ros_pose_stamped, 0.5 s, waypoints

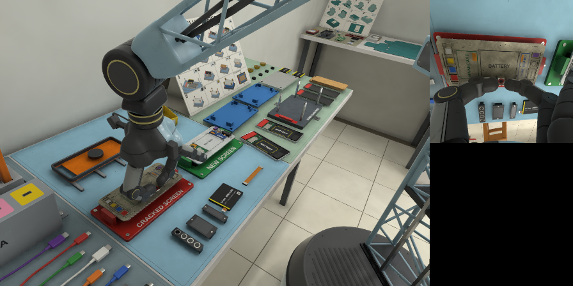R 789 82 843, -7 -9 -99, -62 -77 11, 9, tips 0 -17 158, 30 123 159, 0 15 160, -30 125 157. Camera 740 553 1285, -12 -82 -56, -99 8 10
pose: {position: {x: 0.7887, y: 0.0818, z: 0.8433}, orientation: {x: 0.942, y: -0.332, z: -0.018, w: 0.054}}
gripper: {position: 0.0092}
thumb: {thumb_x: 0.0000, thumb_y: -0.0173, thumb_z: 0.1583}
index: {index_x: 0.0303, index_y: 0.1228, index_z: 0.1587}
middle: {middle_x: 0.0000, middle_y: 0.0153, middle_z: 0.1604}
ring: {ring_x: -0.0303, ring_y: 0.1249, ring_z: 0.1568}

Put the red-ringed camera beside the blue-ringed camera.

pose: {position: {x: 0.7891, y: 0.0820, z: 0.8402}, orientation: {x: 0.942, y: -0.332, z: -0.018, w: 0.054}}
gripper: {position: 0.0011}
thumb: {thumb_x: 0.0000, thumb_y: -0.0123, thumb_z: 0.1583}
index: {index_x: 0.0303, index_y: 0.1253, index_z: 0.1563}
middle: {middle_x: 0.0000, middle_y: 0.0103, middle_z: 0.1604}
ring: {ring_x: -0.0303, ring_y: 0.1248, ring_z: 0.1569}
